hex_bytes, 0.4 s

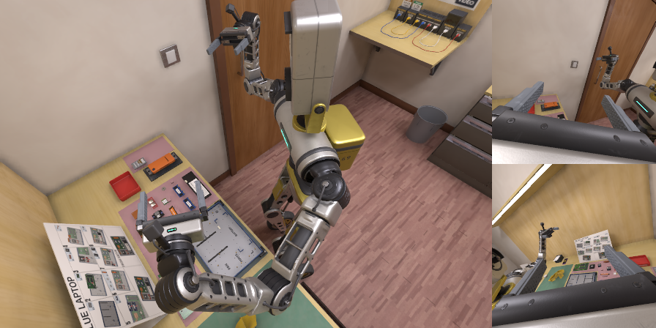R -93 473 851, -47 7 -88, -85 24 47, 110. L -181 490 289, -25 7 97, 97 3 25, 110. Base. Camera 1020, -2 80 60, 100 3 0

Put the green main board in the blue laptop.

800800800800800800000800800800800800800000800800B34
